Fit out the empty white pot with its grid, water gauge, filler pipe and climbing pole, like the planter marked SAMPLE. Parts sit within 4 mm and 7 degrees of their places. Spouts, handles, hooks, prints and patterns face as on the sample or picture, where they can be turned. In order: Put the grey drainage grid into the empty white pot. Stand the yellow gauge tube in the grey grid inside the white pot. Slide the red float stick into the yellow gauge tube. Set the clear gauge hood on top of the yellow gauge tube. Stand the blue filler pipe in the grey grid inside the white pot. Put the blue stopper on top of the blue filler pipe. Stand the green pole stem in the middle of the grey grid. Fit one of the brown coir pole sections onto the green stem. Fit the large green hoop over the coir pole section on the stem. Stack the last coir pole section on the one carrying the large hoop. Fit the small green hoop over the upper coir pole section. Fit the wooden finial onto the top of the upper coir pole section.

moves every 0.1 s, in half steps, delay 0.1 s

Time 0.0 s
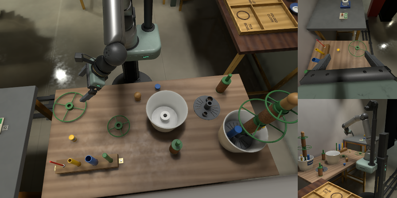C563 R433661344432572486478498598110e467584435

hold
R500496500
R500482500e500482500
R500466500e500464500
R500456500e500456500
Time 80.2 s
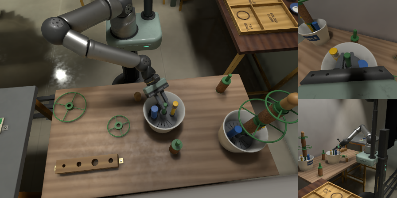C563 R522701341549555432419500441018e413628385

R500526496500500500500
hold
R500514498
R500510498504500502500
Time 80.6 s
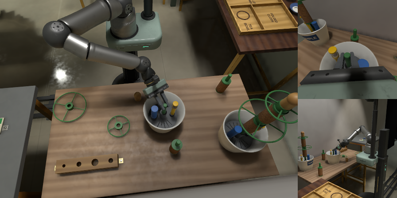C563 R522702341549554431419500442018e412631384

R498508498
R498506498
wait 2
R498504500
R498502500504500502511
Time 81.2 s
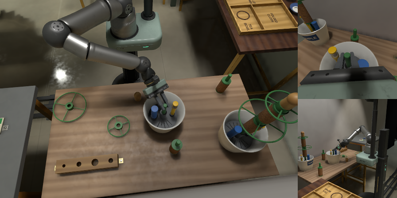C563 R522703341549554432419500441018e412631384

hold
hold
hold
hold
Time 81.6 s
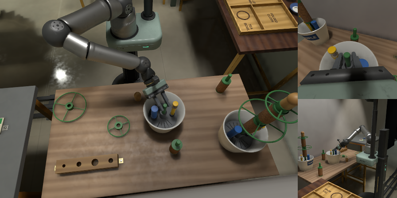C563 R522703341549555432419500441029e412630384

R496490506
R492478514500502502500
R488462518500506500500
R490452514502512500503
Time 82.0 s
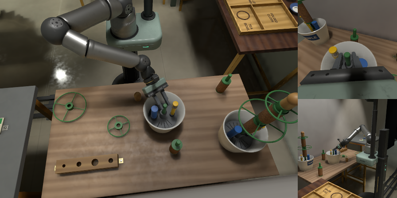C563 R521700342548556432419500442029e412627386

R500446502502522500500
R512446490502530500500
R522456476502536502500e566472473
R529466468502538502506e579484465
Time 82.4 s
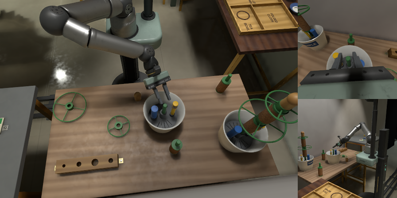C563 R521689343537557426410501455032e417616387

R533480461502536500500e585490465
R535490457502536500500e589498465
R535504453502536500500e591516464
R537514451502536500505e591524466
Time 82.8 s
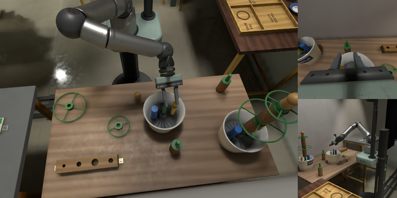C563 R528684335515558420402501483038e436614379

R535522449502536500500e589534467
R531528449502536500500e586542471
R527536448502536500500e582548475
R523540450502536500500
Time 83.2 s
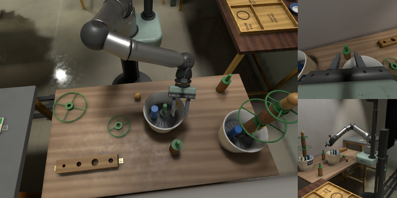C563 R535688323492560420401501511043e455621372

R517546452502536500500
R513550456500536500500
R505552460500534500500
R499548464502530500500
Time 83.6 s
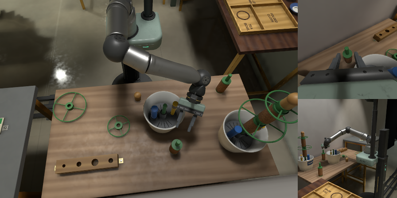C563 R539698312470561427408500538043e473633368

R494536474502522500500
R496526486500512500500
R498512494
hold
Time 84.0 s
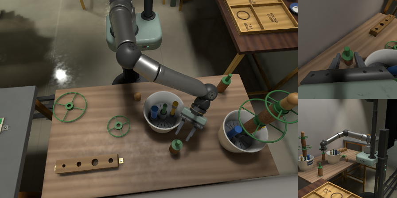C563 R539707306457562434416500554043e481641368

hold
hold
R496508494
R492520488500500500497
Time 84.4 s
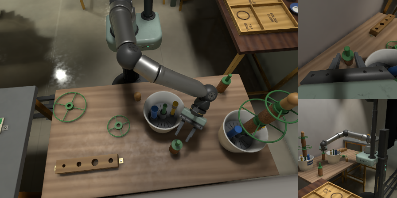C563 R539707306457561434416500554043e481642368

R486534480
R484540476500500500495
R486534478
R490522486
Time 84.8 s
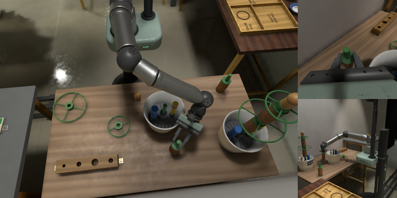C563 R536715302457562434416500554035e481645368

R496512494
hold
R500500500
R500498500500500500465
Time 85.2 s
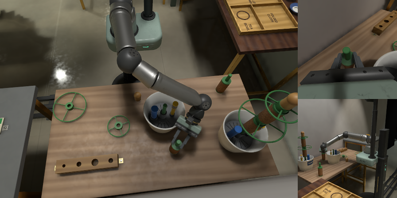C563 R535717300457562434416500554035e481647368

R500500500
hold
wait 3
R500486500
R500470500500498500500
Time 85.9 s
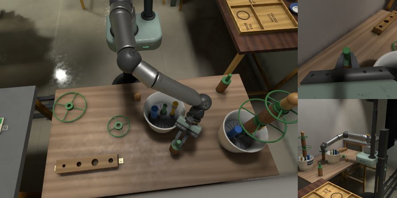C563 R535717300457561434416500554018e481647368

R500448500500488500500e470466499
R500430500500476500500e450452499
R498416502500468498500
R496406508500466500500
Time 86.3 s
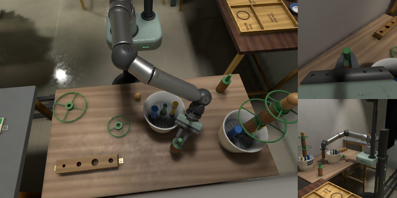C563 R535709300462562431412500548018e475640367

R494402516500464500500
R492400522500464500500
R487402530500466500500e422432529
R487404536500466500500e419438535
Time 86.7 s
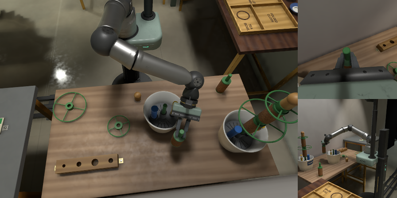C563 R533684303485561423402500520018e459623371

R483408544500466500500e419438541
R481414554500464500500e417442549
R479426564500464500500e413452553
R477440572500464500500e413464555
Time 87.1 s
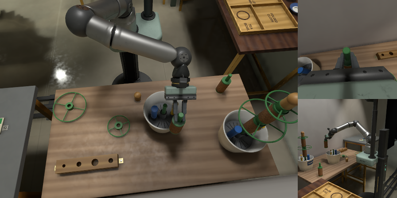C563 R530664314506561421400500492018e440609380

R475462578500464500500e411478555
R475484580500464500500e413494551
R477510576502468500500e423510541
R481526566502472500500e436520529
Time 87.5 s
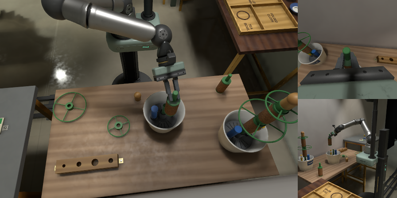C563 R525655329525561425405499468018e421603392

R487530544500480498500
R494524524500490498500
R498514508502496500500
R500504502
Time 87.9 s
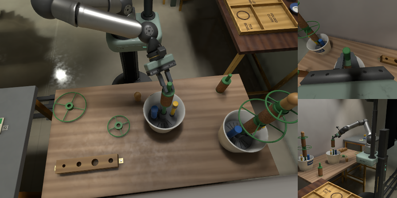C563 R521660342539561431413500451018e411607397

hold
hold
R500510498
R500522496
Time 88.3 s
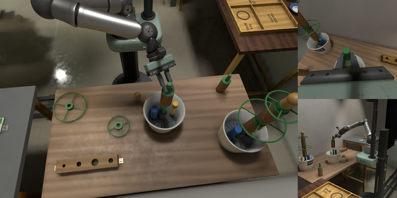C563 R521661342539562431413500451018e411607397

R500530498
R500532500
R500526500
R500522500
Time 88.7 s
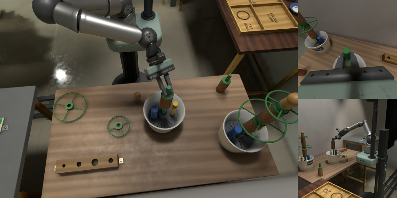C563 R521667341539562431413500451018e411611394

R500524500
R500532500
R500538500
R500536500e500532484
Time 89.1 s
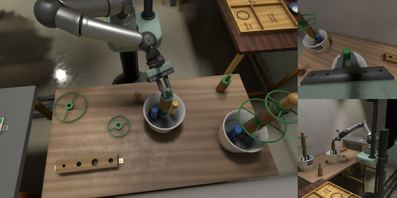C563 R521671342539561431413500451018e411614392

R500532500500500500500e498530486
R500530498
R502526496498500498500
R500528496
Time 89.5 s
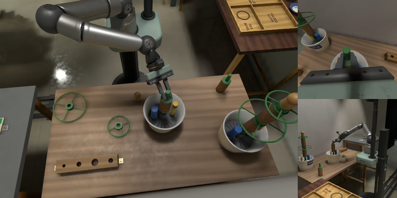C563 R521676342540559430413500450018e411618390

R500530498
hold
hold
R500526498
R498520498
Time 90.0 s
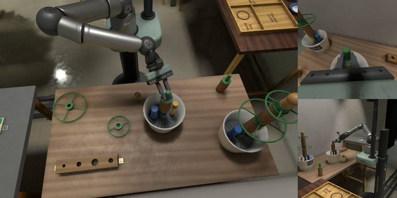C563 R522677342541557429413500450018e410621389

R498514498508500504500
R498510500
R498508500508502504500
R498506500
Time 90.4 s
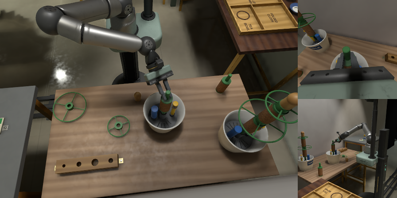C563 R521677341540558430413500450018e411620390

hold
hold
hold
R500504502504500502514
hold
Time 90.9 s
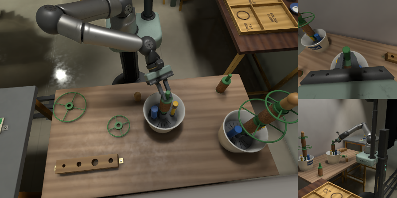C563 R521677341540560430413500451023e411619390

hold
hold
R498502500
R496492506
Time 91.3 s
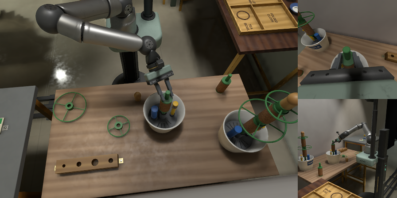C563 R521677342539561431413500451032e411618390

R490478514
R478458524
R463448529500504500500e469462549
R438458517500514500500e459472555
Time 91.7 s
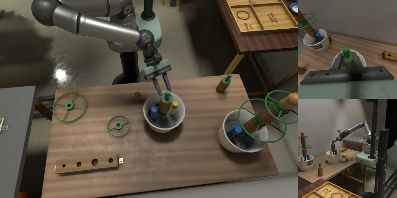C563 R518670345539561431413500451032e409613395

R412478499500524502508e453482559
R398500482500528500500e453498555
R396518472500530500507e457510543
R397532466500532500500e461518533
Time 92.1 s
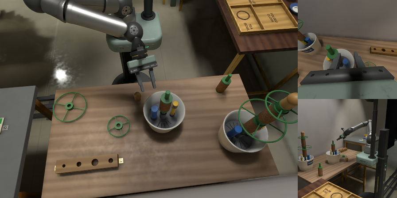C563 R498667344525561425405500468047e399610407

R399540466500534500506e470524523
R400546472500534502500e474530516
R402550478500532502505
R404554486500532500500
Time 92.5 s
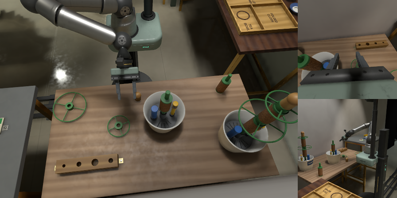C563 R475676338506561421400500493058e391615413

R404556494500534500505
R404560502500534500500e474540516
R406560510500532500504e474544520
R408562518500532500500e476540522
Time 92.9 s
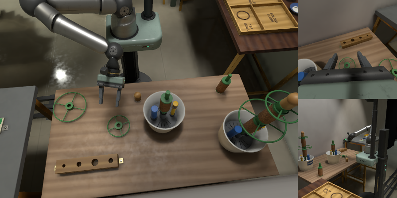C563 R454689337486561422402500518067e385623417

R410562524500532502500e474542524
R412560529500532502500
R411560533500532500500
R413560535500530500500
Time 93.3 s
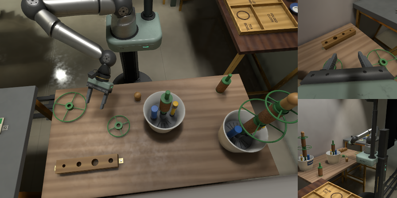C563 R433703343467561428409500541067e379632423

R413560539500530500500
R415560541502530500500
R415560541502530500500
R415560543500530500500e481544544
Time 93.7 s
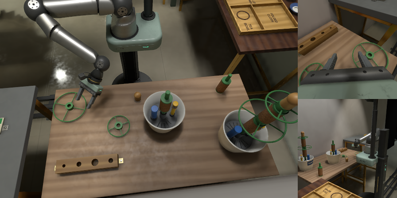C563 R414716351452561438421500561067e374641431

R417558545500530500500
R425554541500526500500
R435548535500522500500
R456536523500516500500
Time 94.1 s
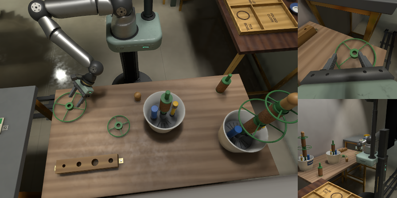C563 R396729360440561449436500576067e371649440

R474522514500510500500
R488510506
hold
hold
